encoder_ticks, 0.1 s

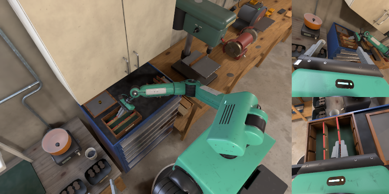R joints 60 14 -73 70 -85 52 -52, 653 112 47, -1 75 -66, 100 1 0, 4. L joints -27 11 71 143 -82 79 -14, 302 439 247, 90 -35 -27, -24 -90 37, 110. Torso joints 802. Base. Camera 86 355 1134, 43 -37 -83, -66 -75 -1
2728,2205,1220,2846,1084,2644,1461,4,1736,2173,2860,3681,1117,2948,1889,110,802,0,0,2048

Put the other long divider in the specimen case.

2724,2203,1220,2839,1085,2642,1454,0,1736,2173,2860,3681,1117,2948,1889,110,802,0,0,2048
